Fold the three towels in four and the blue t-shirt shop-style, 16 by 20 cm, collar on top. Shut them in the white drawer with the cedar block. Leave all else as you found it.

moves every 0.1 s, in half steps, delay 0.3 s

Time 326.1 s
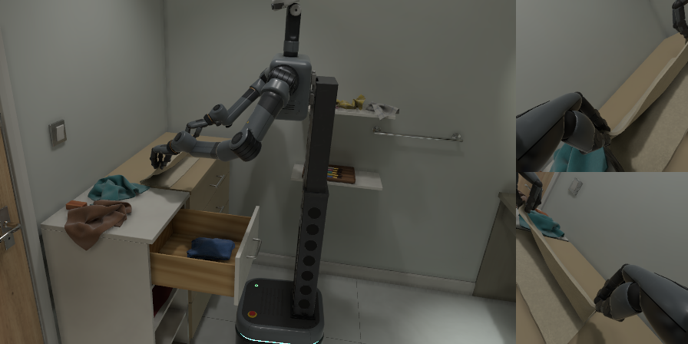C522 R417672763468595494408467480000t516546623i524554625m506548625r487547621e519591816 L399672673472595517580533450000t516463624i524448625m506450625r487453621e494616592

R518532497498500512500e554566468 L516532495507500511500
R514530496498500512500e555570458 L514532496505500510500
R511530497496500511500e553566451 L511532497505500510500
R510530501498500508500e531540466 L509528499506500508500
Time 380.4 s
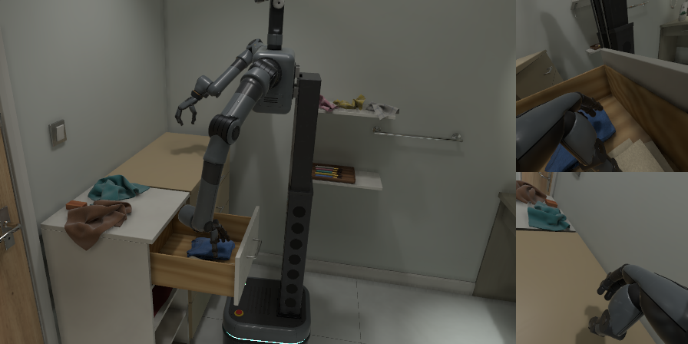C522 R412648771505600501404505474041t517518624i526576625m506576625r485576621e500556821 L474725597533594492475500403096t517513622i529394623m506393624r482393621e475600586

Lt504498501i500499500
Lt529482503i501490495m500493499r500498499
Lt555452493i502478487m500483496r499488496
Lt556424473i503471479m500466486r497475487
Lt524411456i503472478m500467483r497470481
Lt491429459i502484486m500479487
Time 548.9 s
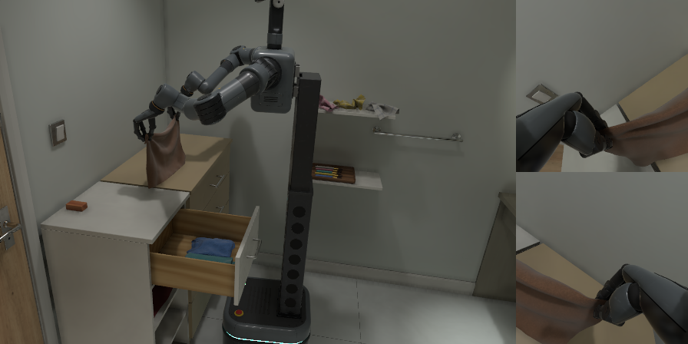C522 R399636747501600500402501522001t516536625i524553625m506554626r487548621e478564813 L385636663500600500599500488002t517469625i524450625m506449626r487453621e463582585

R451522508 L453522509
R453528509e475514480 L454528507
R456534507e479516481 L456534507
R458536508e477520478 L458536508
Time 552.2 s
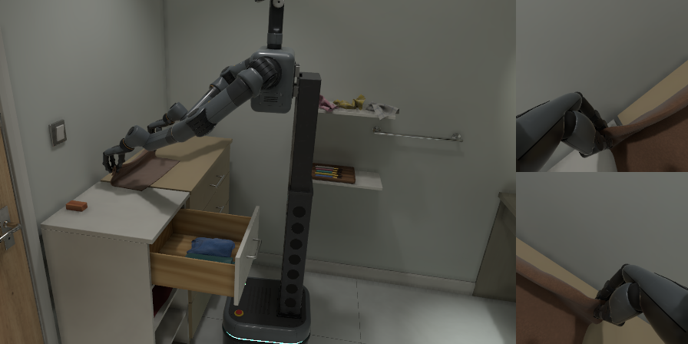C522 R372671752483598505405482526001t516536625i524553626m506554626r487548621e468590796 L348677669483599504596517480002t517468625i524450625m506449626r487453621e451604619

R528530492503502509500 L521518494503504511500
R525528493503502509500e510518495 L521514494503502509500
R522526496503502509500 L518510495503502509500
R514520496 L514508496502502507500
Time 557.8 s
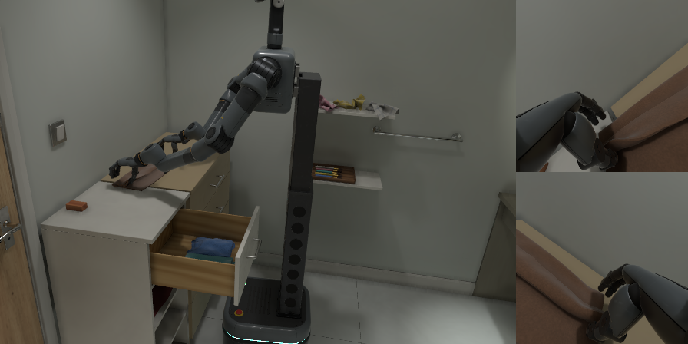C522 R387686748467594510410465527058t517509624i527584625m506583625r484584621e476602795 L358686667467594509591534476057t517490624i527416625m506417625r484416621e468618616

R500494500492500472500e481470507 L504494499492502472500
R500496500492500470500 L505498497490502470500
R500498500492498470500 L502500499491500468500e446442506
R498500499490498470500 L502500499491500468500
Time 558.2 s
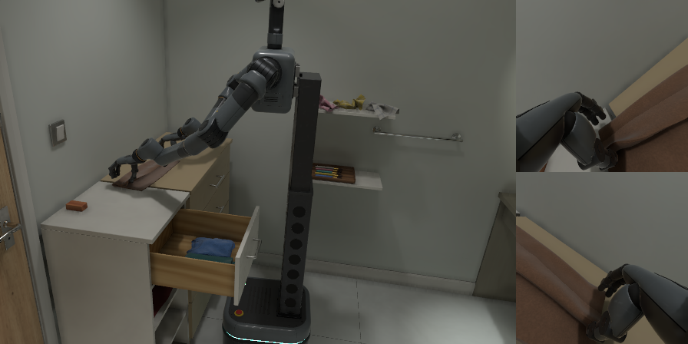C522 R388685748480598506406479528058t517509624i527584625m506583625r484584621e475599797 L359685666479598506595522476057t517490624i527417625m506417625r484416621e461610611

R498502501490498470500 L501500498491502468500
R498502499492498472500 L502502501492502470500
R501502498493500475500 L504502501494502473500
R505502497494500479500 L509502499493500477500
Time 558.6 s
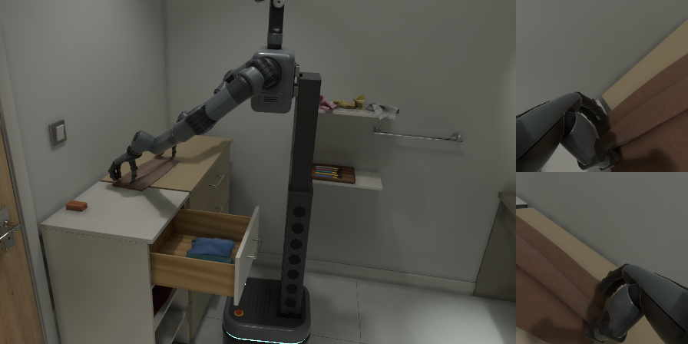C522 R389685748500600500404500528058t517509624i527584625m506583625r484584621e470593797 L361685666499600500597501474057t517490624i527417625m506417625r484416621e450599612

R511500497496500486500 L515500498496500486500
R518500495 L521500494
R523498494501500498500e504492507 L528500492499500498500
R527500494 L530500490
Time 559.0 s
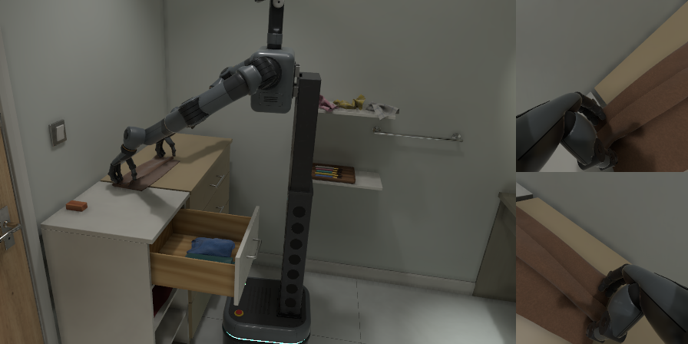C522 R390686747522597494406523527058t517509624i527584625m506583625r484584621e466590795 L362686665522597494594477473057t517490624i527417625m506417625r484416621e444593619

R526500491 L530500492
R528502492499500498500 L528502492
R525502495 L526502491e508492473
R525502495 L525502493
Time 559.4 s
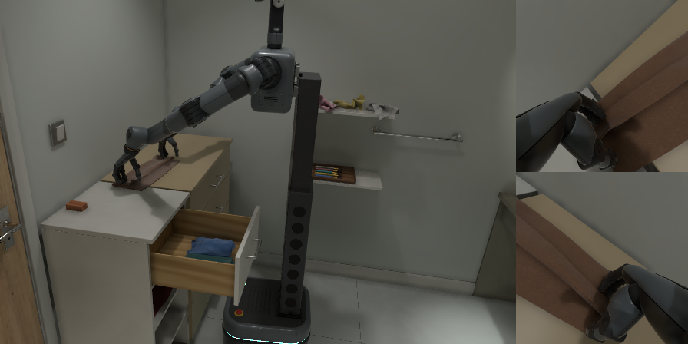C522 R394685746524597493407525527058t517509624i527584625m506583625r484584621e467589796 L368686664525597493593474474057t517490624i527417625m506417625r484416621e445593615

R525502493 L525500493
R523500493 L528500492
R523500493 L525500493
R520502496 L521502494
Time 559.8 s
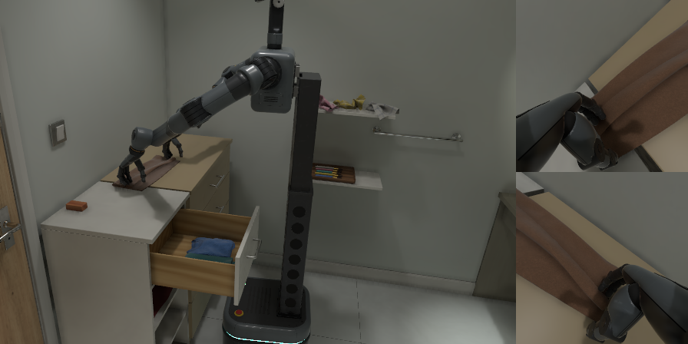C522 R399686745525596493407526526058t517509624i527584625m506583625r484584621e469589798 L373686662525597493593474474057t517490624i527417625m506417625r484416621e448592609

R514502496 L514502496
R509500499 L509502497
L504500499
R502500499
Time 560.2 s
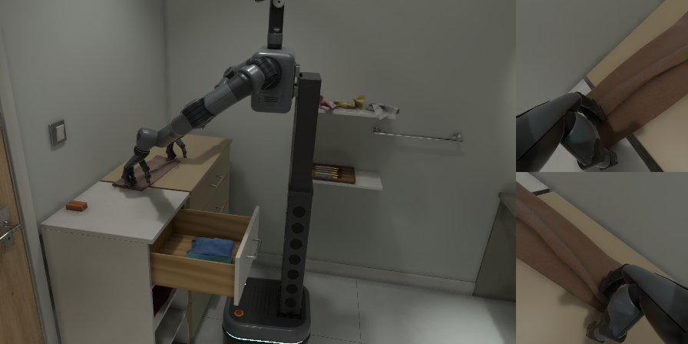C522 R405686743525596493407526526058t517509624i527584625m506583625r484584621e471590800 L379686661524597493593475474057t517490624i527417625m506417625r484416621e450592604

R501500498
hold
hold
R509500499 L502496501
R516500495 L502492499
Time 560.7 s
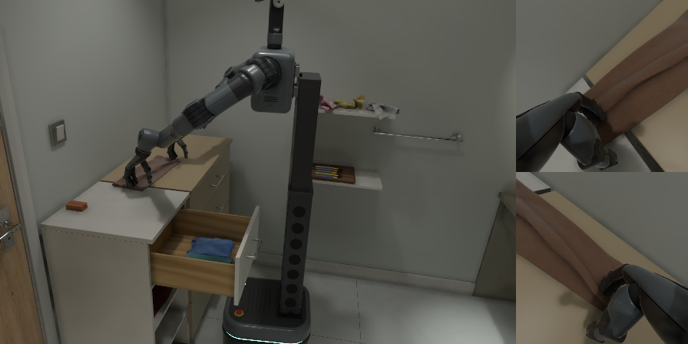C522 R406686743525596493407526526058t517509624i527584625m506583625r484584621e471590800 L380686660525597493593474474057t517490624i527417625m506417625r484416621e451592603

R523500493e505498506 L502488499
R528502490e505498506 L505486497
R522502488502498501500 L505484497
R513502485 L505482497
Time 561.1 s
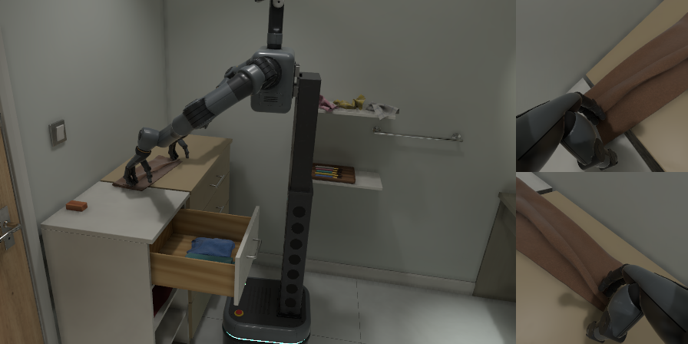C522 R408686742525596492407526526058t517509624i527584625m506583625r484584621e472590801 L380686660525597493593474474057t517490624i527417625m506417625r484416621e451592603

R505500478499498502500 L502478494
R499500475499498502500 L501476490501500498500
R494500471 L501478490
R491500468502496501500 L502480488
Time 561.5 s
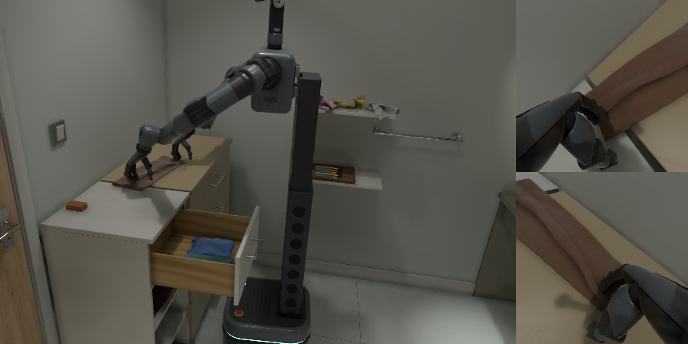C522 R412686739525597493407526526058t517509624i527584625m506583625r484584621e473590801 L382682660525597493593474474057t517490624i527417625m506417625r484416621e452590600

R491500468501494502500 L500482487
R491500468 L500486487
R490500472499496502500 L499490489
R487500473499496502500 L497492491
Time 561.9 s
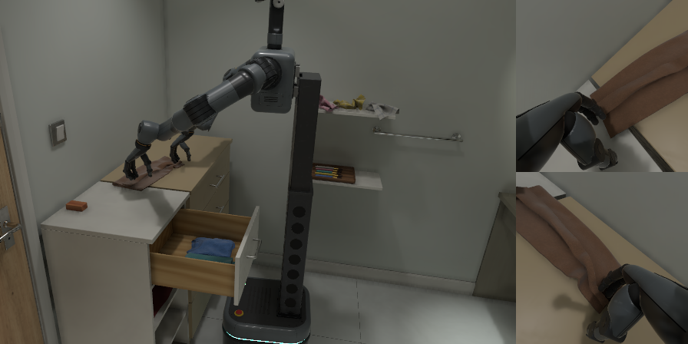C522 R411686734524597494406525524058t517509624i527584625m506583625r484584621e471592798 L382677658525597493593474474057t517490624i527417625m506417625r484416621e452587597

R485500473500496500500e482502478 L497492489
R483500474500494500500e480500477 L498494487
R483500474499494502500e484502478 L498494487
R483500474501496502500 L498496487
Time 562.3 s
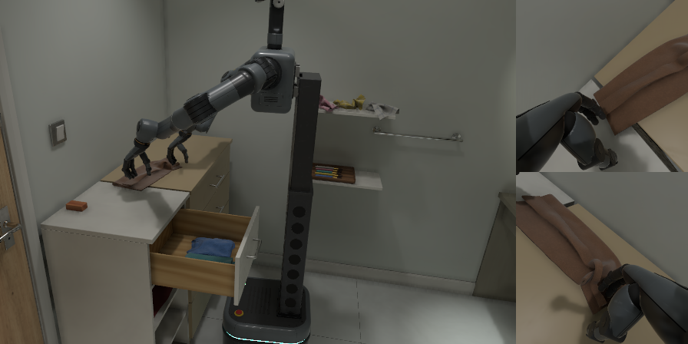C522 R408687726523597495405523521058t517509624i527584625m506583625r484584621e468595793 L381675655525596493593474474057t517490624i527417625m506417625r484416621e453585596

R485500474501496502500 L499496489
R487500475499494502500 L499496489
R485500474i500499500 L497496489
R485500473499496502500 L498496487
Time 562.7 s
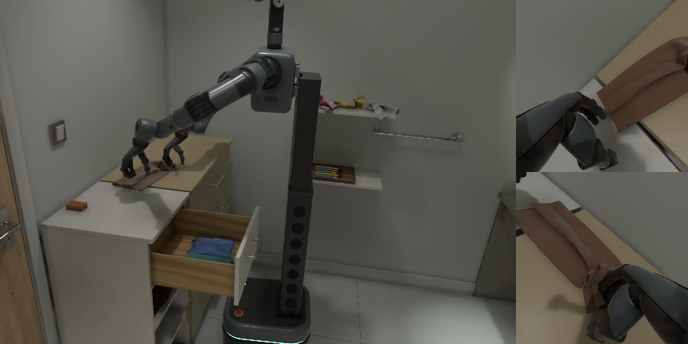C522 R405687721522597496404523517058t517509624i527584625m506583625r484584621e464595788 L381674652525596493593474473057t517490624i527417625m506417625r484416621e453584594

R488500471499494502500 L498496487
R487500473 L499498489
R489500476500496500500 L499498489
R490500478501496502500 L499498489
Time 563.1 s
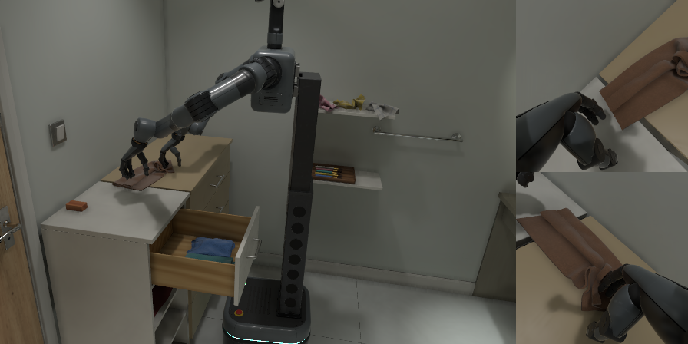C522 R402687715521598497403522513057t517509624i527583625m506583625r484584621e462596784 L380673649525596493593474474057t517490624i527417625m506417625r484416621e454583593

R492500485499496502500i500501499 L498498493
R495500490500498500500 L499498496
R497500495
Ri500501500 L500500500
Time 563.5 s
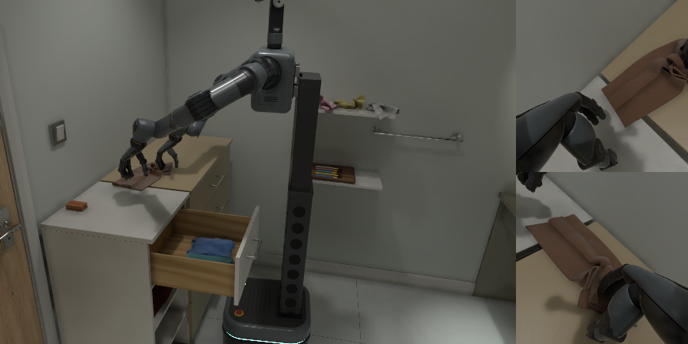C522 R399687710521598498403521510057t517509624i527583625m506583625r484584621e460597779 L380672647525596493593474474057t517490624i527417625m506417625r484416621e455582592

hold
hold
R501494502499500502500t500503500i500497501m500497500r500497500 L498502508501502504500t500498500i500502500m500503500r500503500
R504486507t500508500i499491501m500491500r501492500 L498504514501506509500t500493500i499508500m500508500r501508500
R505480512501500504500t500512500i499488501m500488500r501488500e500486519 L496504520504508514500t500489500i499511500m500512500r501512500
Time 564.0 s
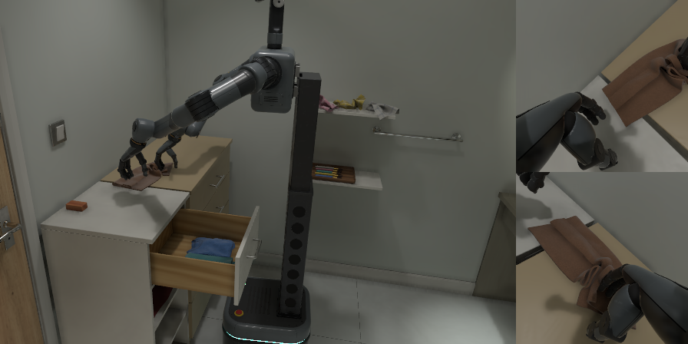C522 R399687709521598498403521510058t517509624i527583624m506583625r484584621e459598778 L380672647525596493593474474057t517490624i527417625m506417625r484416621e455582592

R507476512500498506500t500511500i499488500m500487500r501488500 L495506522505510516500t500489500i499512500m500512500r501512500
R509472517500496506500t500510500i499487500m500487500r501488500 L494508519505508512500t500490500i499513500m500512500r501512500
R510472522500496506500t500510500i499487500m500488500r501488500 L493508515503506509500t500490500i499513500m500512500r501512500
R509476524500494506500t500510500i499493500m500494500r500495500 L492508512501506509500t500489500i499507500m500506500r501507500
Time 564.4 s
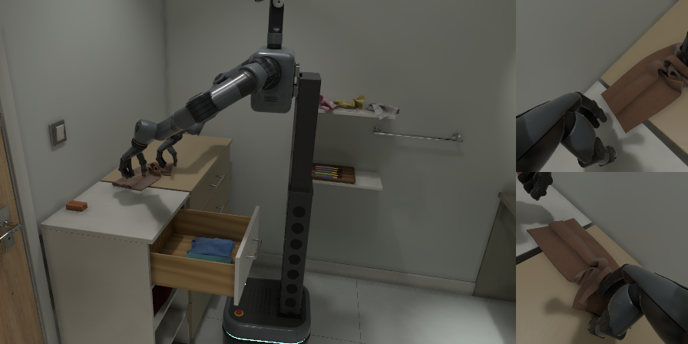C522 R399684710519598498402519510043t517516624i526576625m506576625r485576621e459596780 L379673649519598494593480470044t517484624i526423625m506424625r485423621e456583592

R509476524500492506500t500501499i500496499m500498499r501494500 L494508513502506507500t500495499i499506499m500506499r500505500
R511478526500492506500t501507498i500494498m500496499 L496508511504506507500t500494500m500503500r500503500
R512480529500494506500t500504500i500499500m500498500 L496508507504506507500t500497499i500504499m500502499
R513482527501494504500t501505499i500497499m500499499 L499508504502504507500t501491497i500506498m500502499
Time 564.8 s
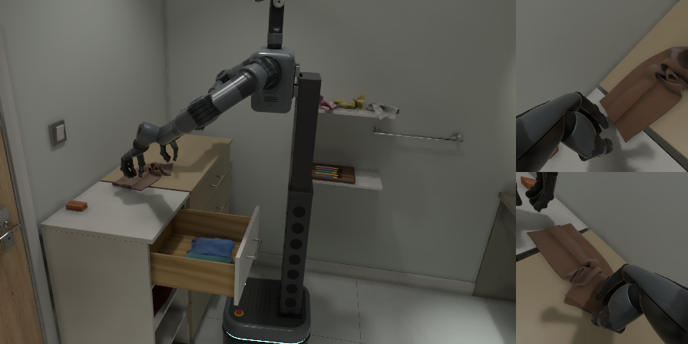C522 R401678715513599499401513506015t517530624i525561625m506561625r486563621e462593787 L377675653510599495592489464016t517470624i525438625m506438625r486438621e456586593

R510484522501496504500t501510497i500495498m500497498 L499504504503504505500t500498499i500500501m500501500
R507490517501496504500t500499500i500501500m500500501e509484519 L499504502503504505500t500501501i500498501m500500501
R506494514t500504499i500499500m500499500
Rt501508498i500496499m500497499 L500502500
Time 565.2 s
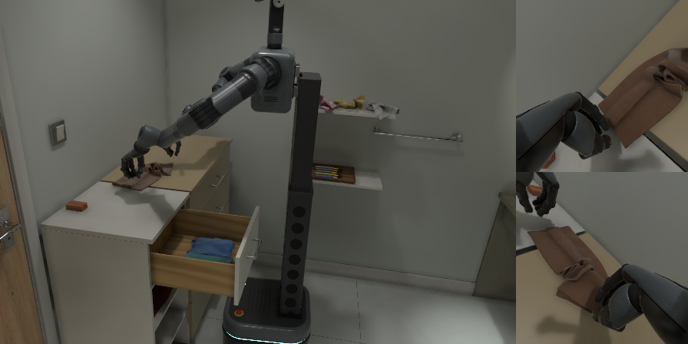C522 R403673721508600500400508501007t517534623i524557624m506559624r486559621e466590795 L376677655505600497591494460004t517463622i524444623m506441624r486440621e457589593

R501500502t501515495i499492497m500495498
Rt499495502i500503501m500501501
Ri500505502m500504502
R501500498
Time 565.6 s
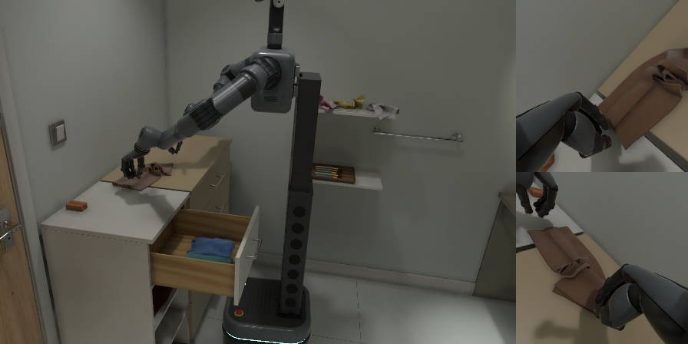C522 R404672724507600500400507500000t518541621i524554623m506556623r486559621e467587798 L376677655503600498591496458009t517466624i525441625m506441625r486440621e458590593

R500502494500506500500
R497506489499512502500i500501500
R495510484501520504500
R494514479501526504500
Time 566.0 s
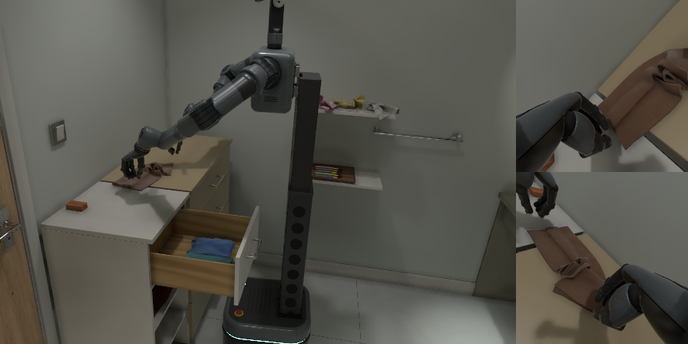C522 R404672724507600500400507500007t517535623i525558625m506559625r486559621e467587798 L376677655503600498591496458009t517466624i525441625m506441625r486440621e458590593

R494518473501528504500
R492522472503530505500
R490524472503532505500
R488528471503532505500e486532443
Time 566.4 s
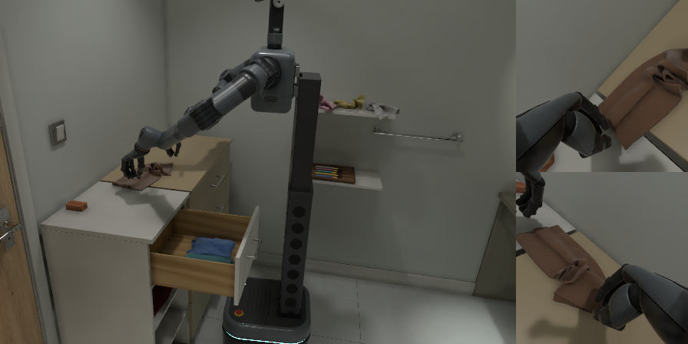C522 R403675720504600499401504516008t517535623i525559625m506559625r486559621e466592793 L376677655503600498591496458009t517466624i525441625m506441625r486440621e458590593

R484530470501532504500
R482530469501532502500
R487530475500528500500
R491530483499522502500
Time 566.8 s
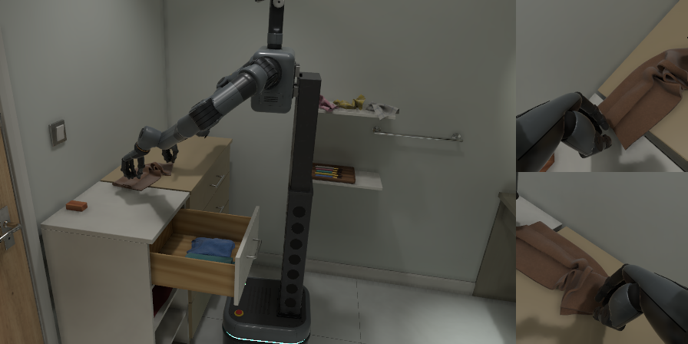C522 R400681713501600500408501539008t517535623i525559625m506559625r486559621e463601782 L376677655503600498591496458009t517466624i525441625m506441625r486440621e458590593

R496528493499512502500
R501520498
R499510502500500500500
R499504502
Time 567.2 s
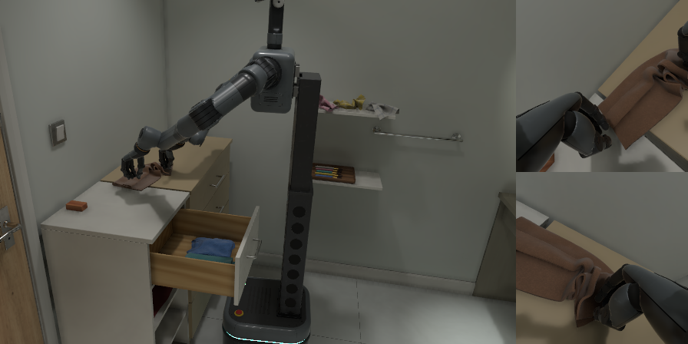C522 R398687708500600500417500556008t517535623i525559625m506559625r486559621e462607769 L376677655503600498591496458009t517466624i525441625m506441625r486440621e458590593

hold
hold
hold
hold
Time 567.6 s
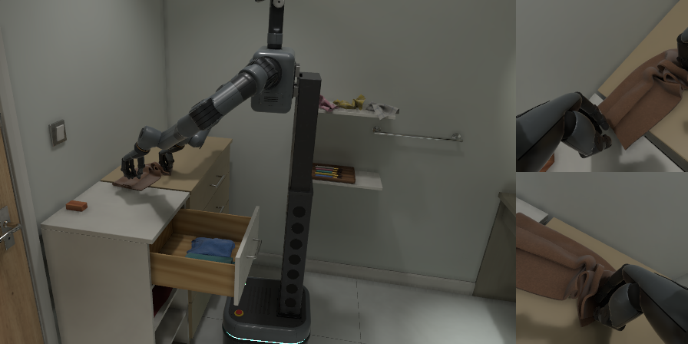C522 R397689708500600500418500557008t517535623i525559625m506559625r486559621e463608767 L376677655503600498591496458009t517466624i525441625m506441625r486440621e458590593

R500502500
hold
R502502501
R500502500
R500504500
hold
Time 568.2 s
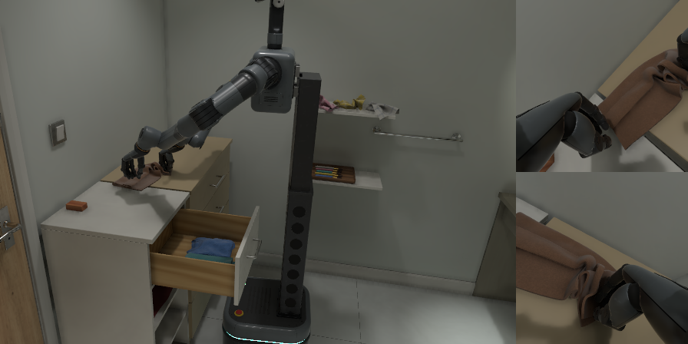C522 R397690708500600500418500557008t517535623i525559625m506559625r486559621e463608767 L376677655503600498591496458009t517466624i525441625m506441625r486440621e458590593

hold
Rt500499501
Ri500501500m500500499
hold
Rt501499500m500501500
R503502503500498500500
R505502510500492500500
R509504519500486500500
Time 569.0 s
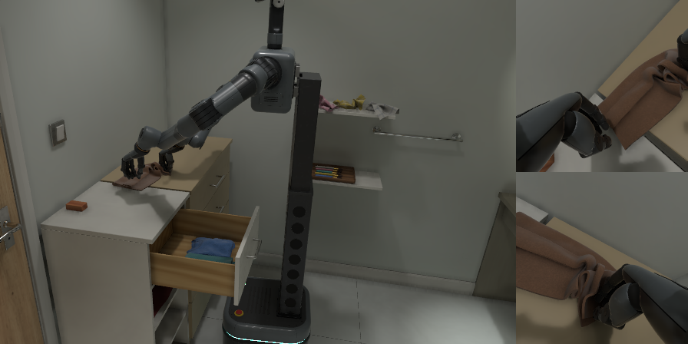C522 R397690708500600500418500557008t517534624i525559625m506559624r486559621e463608767 L376677655503600498591496458009t517466624i525441625m506441625r486440621e458590593

R511504526500480500500
R513502531500476500500
R512502535500472500500t499500500
R512504537500470500500m500500501
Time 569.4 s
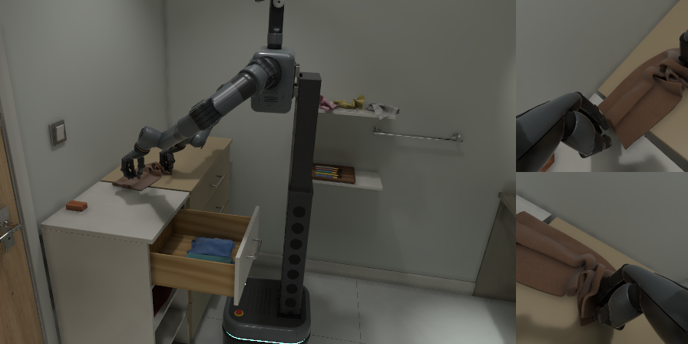C522 R398690709500600500415500553009t517534624i525559625m506559624r486559621e464608770 L376677655503600498591496458009t517466624i525441625m506441625r486440621e458590593

R509504538501472498500
R509504538501472498500
R507504538500470500500
R505504539500470500500
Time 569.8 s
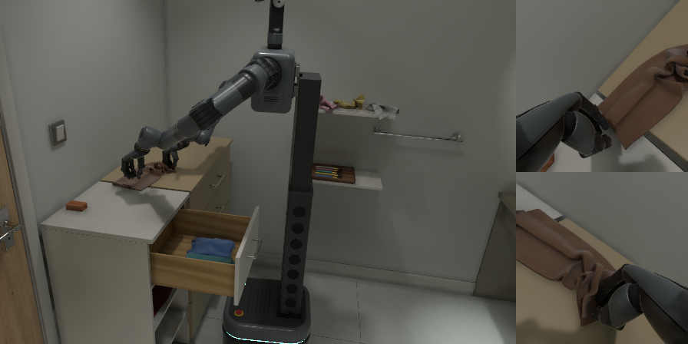C522 R400690716499600500407499536009t517534624i525559625m506559624r486559621e466604781 L376677655503600498591496458009t517466624i525441625m506441625r486440621e458590593

R502504540500472500500m500501501
R500504540498472499500
R498504539499472498500
R498504541501472498500m500502500
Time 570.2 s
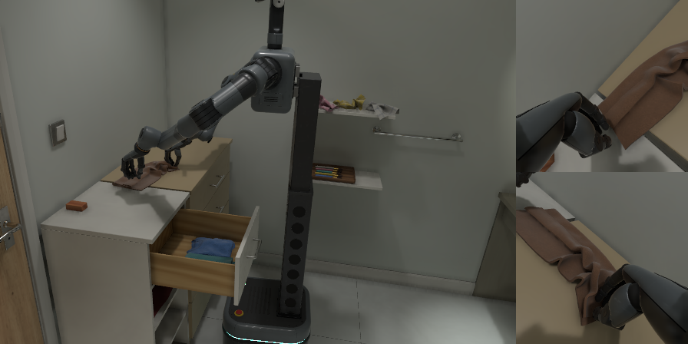C522 R402690724499600500401499515008t517534624i525559625m506559625r486559621e469599790 L376677655503600498591496458009t517466624i525441625m506441625r486440621e458590593

R496504541500472500500
R496504541500472500500
R494504540500472500500
R492504539500474500500t499499500i500499500
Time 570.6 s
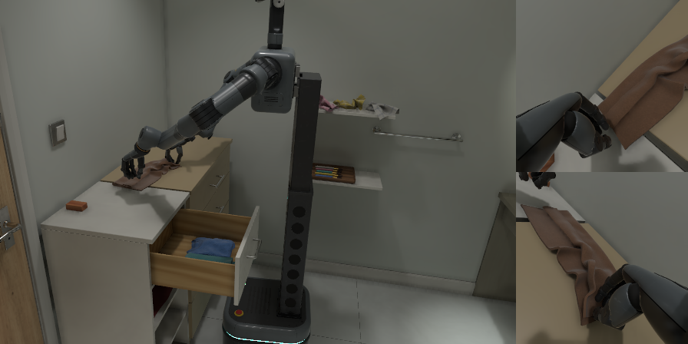C522 R402690733500600500400500492008t517534624i525559625m506559625r486559621e471594797 L376677655503600498591496458009t517466624i525441625m506441625r486440621e458590593

R492504539500474500500m500501501
R491504537500476500500
R490502532501478498500
R492504527499482498500
